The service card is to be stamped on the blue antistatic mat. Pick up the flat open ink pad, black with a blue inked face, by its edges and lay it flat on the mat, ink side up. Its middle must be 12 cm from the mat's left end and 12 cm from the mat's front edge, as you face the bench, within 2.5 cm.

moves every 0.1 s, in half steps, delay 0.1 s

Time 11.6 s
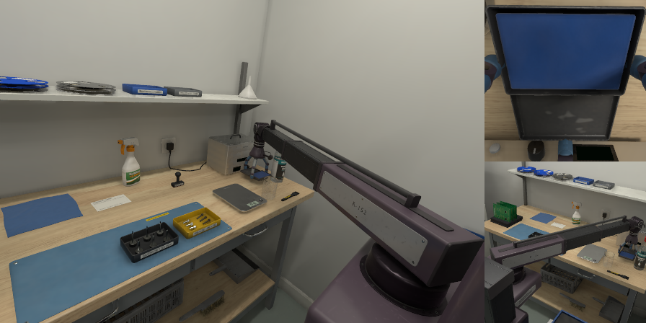C520 R537625560500600500404500473124t500430648i560536648m440535648e544562536

R500440500e500442498
hold
hold
hold
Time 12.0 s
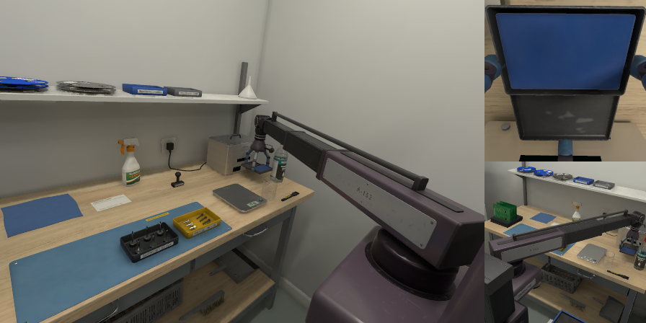C520 R537617560500600500404500473124t500430648i560536648m440535648e544555536

hold
hold
R486500478
R468500455
R445500424
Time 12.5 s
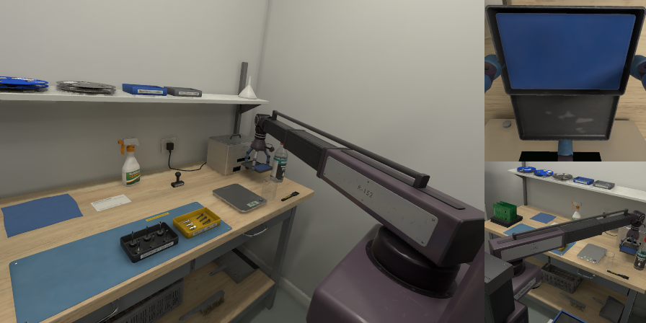C520 R535617558500600500404500473124t500430648i560536648m440535648e543555534

R430498400
R419500387
R416500381
R412500378
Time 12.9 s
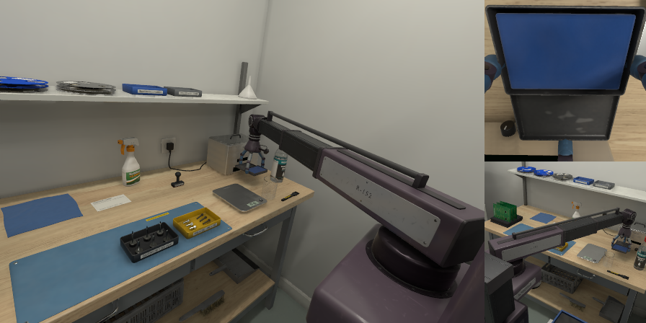C520 R525616544500600500404500473124t500430648i560536648m440535648e533555518

R412500378
R412500376t500508501i489492501m511494501
R414498377
R414498377
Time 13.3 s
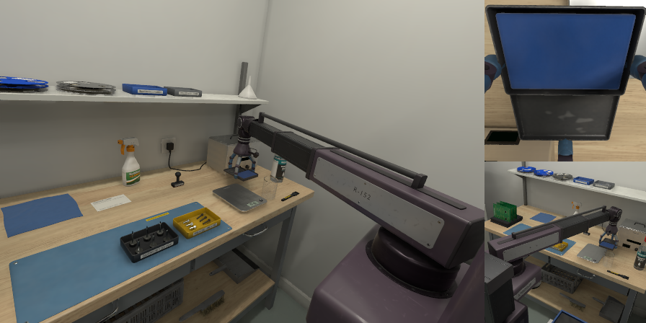C520 R511617524500600500404500473124t500429648i560535647m440535648e521555500

R412500378
R412500378
R412500378
R414500379
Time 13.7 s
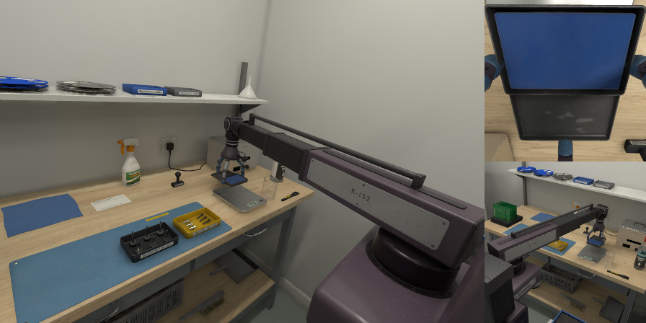C520 R497616505500600500404500473124t500429647i561535647m441535647e509555482

R414500379
R414500379500502500500
R412500376
R412500376
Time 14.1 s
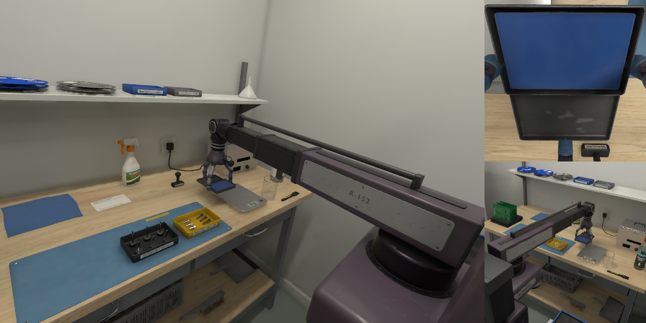C520 R483616486500600500404500473124t500429647i561535647m441535647e498555464

R412500378
R414500379
R414500379
R414500379
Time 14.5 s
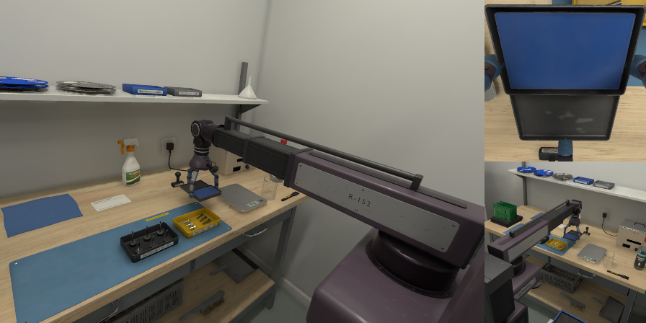C520 R469616466500600500404500474124t500429647i561535647m441535647e486555447

R412500378
R412500378
R412500376
R412500376m509494501
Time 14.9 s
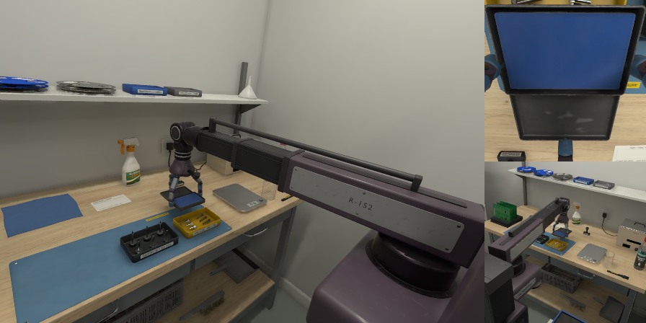C520 R455616447500600500404500474124t500429647i561535647m441535647e474555431

R412500376
R412500378
R414500379
R414500379
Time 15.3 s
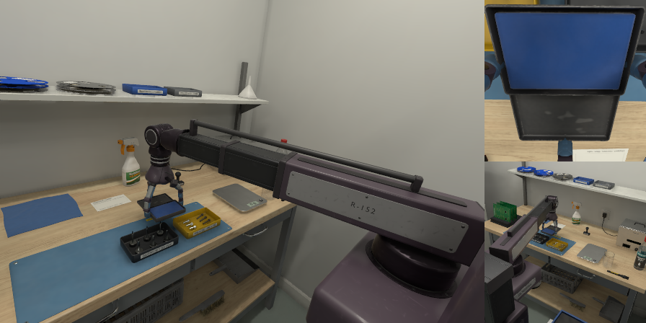C520 R439616425500600500404500474124t500429647i560535647m440534647e461555414

R414500379
R412500378
R412500378
R412500376
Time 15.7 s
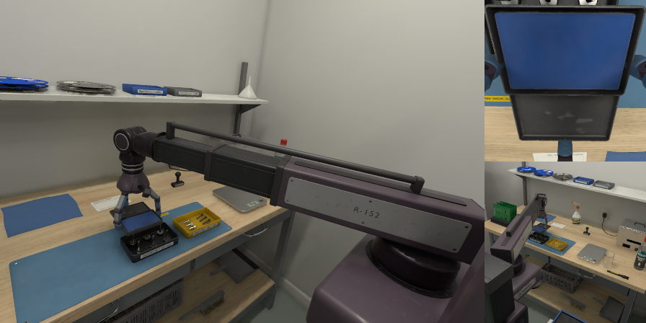C520 R425616406500600500404500474124t500429647i560535647m440534647e449555398

R414500377
R414500377
R416500381
R428500398
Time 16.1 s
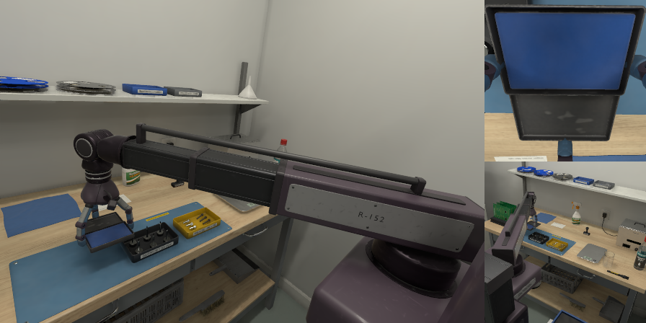C520 R412616387500600500404501474124t500429647i560535647m440534647e436555381

R444500422
R465500452
R482500476
hold
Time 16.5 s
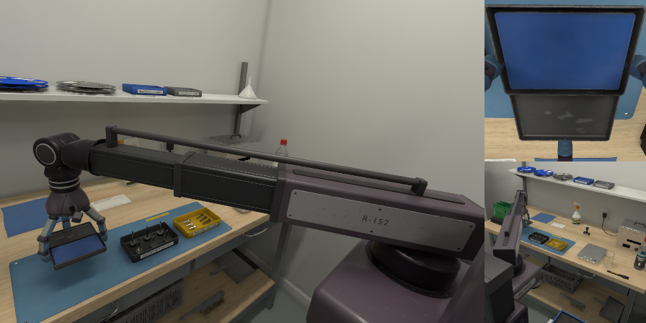C520 R404616377500600500404500474124t500429647i560535647m440534647e429555373

hold
hold
R500502500500502500500
R500510500e502510500
R500524500e502526500
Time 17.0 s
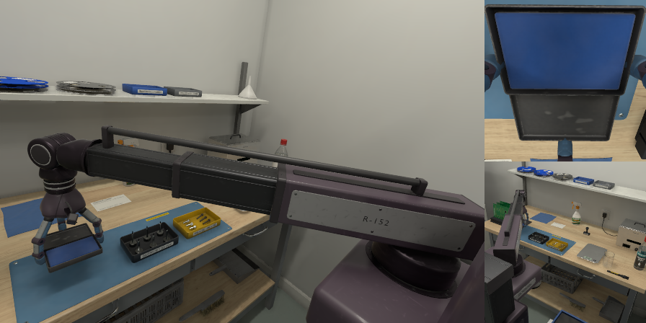C520 R404617376500600500403500474124t500429647i560535647m440534647e428555372

R500544500e502540502
R500562502e502552502
R500572502e502560502
R500572500e502560502
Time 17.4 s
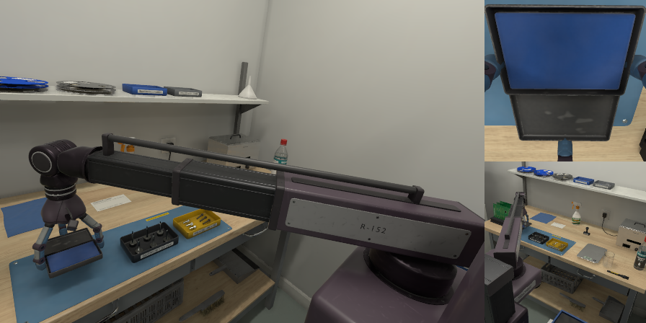C520 R404623376500600500403500475124t500429647i560535647m440534647e428563372

R500572500e502562500
R502562500e502562500
R502546500e502546500
hold
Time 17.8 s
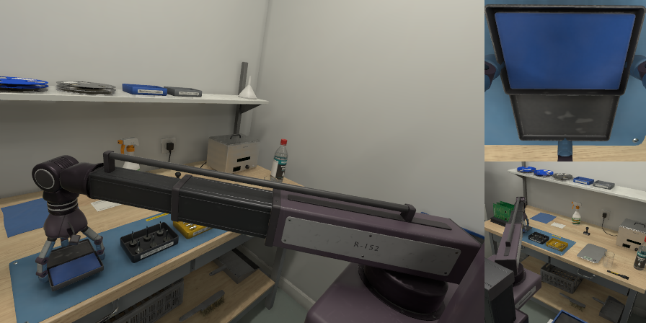C520 R404634376500600500403500475124t500429647i560535647m440534647e429572372

hold
hold
hold
Rt501506501i492495502m507496502
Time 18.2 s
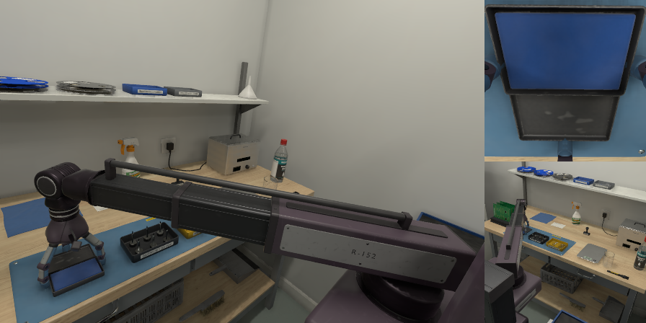C520 R404635376500600500403500475126t500429647i561535647m439535647e429573373

Rt500502500i498498500m502499500
Rt500499500i501500500m499500500
Rt500499500i501501500m499501500
Rt500498500i502501500m498501500
Rt500498500i502501500m498501500
Rt500494500i506503500m495503500
Rt500492500i508505500m492505500
hold
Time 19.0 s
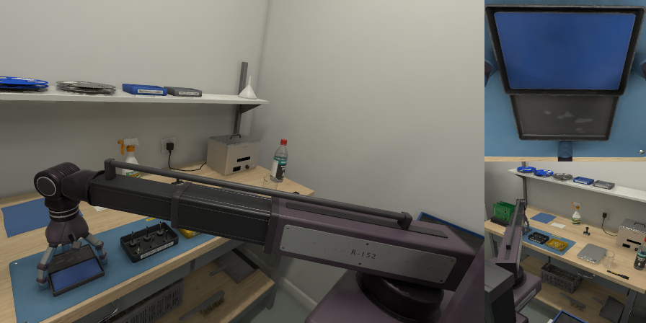C520 R404635376500600500403500475141t500421647i568539647m433539647e429573373

Ri503502500
hold
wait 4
R500490500e500490500
R500476500e500476500
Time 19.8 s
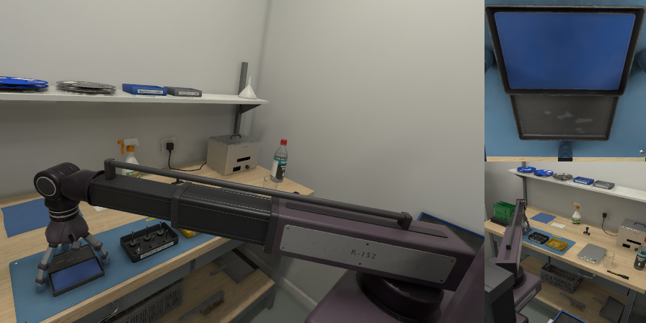C520 R404634376500600500403500475143t500418647i571541647m429541647e429573372

R500456500e500460500
R500438500e500448500
R500428500e500440500
R500426500e500440500
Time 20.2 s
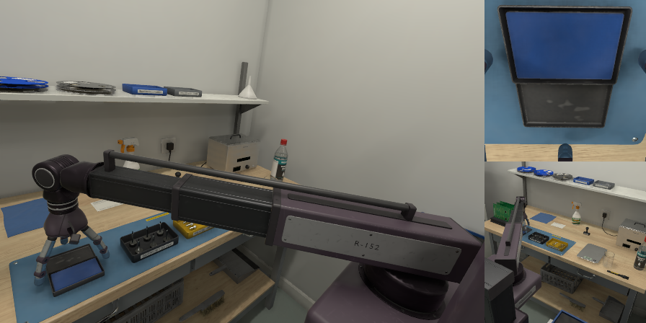C520 R404626376500600500403500475143t500418647i571541647m429541647e429566372

R500424500e500438500
R500424500e500438500
R500426500e500440500
R500430500e502440500
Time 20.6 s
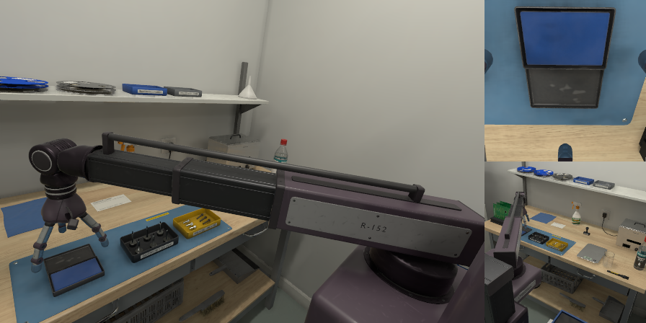C520 R404616376500600500403500475143t500418647i571541647m429541647e429556372

R500442500e502442502
hold
R500480500
hold
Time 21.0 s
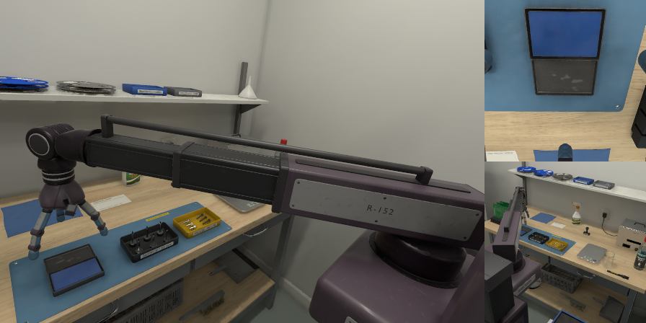C520 R404610376500600500403500475143t500418647i571541647m429541647e429549372

hold
hold
hold
hold
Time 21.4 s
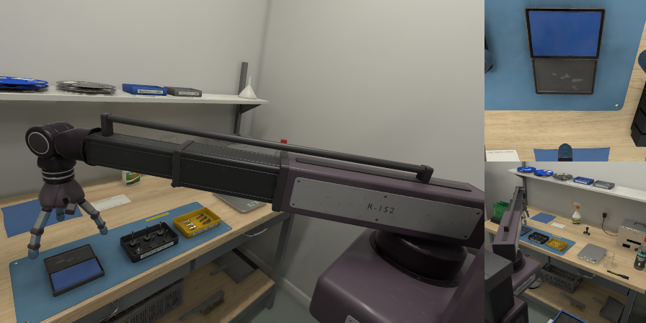C520 R404610376500600500403500475143t500418647i571541647m429541647e429548372

hold
hold
hold
hold
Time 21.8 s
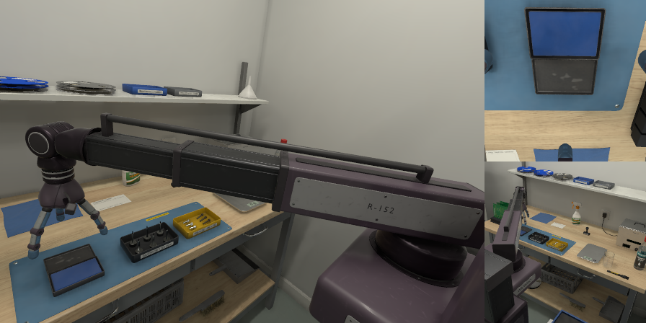C520 R404610376500600500403500475143t500418647i571541647m429541647e429548372

done
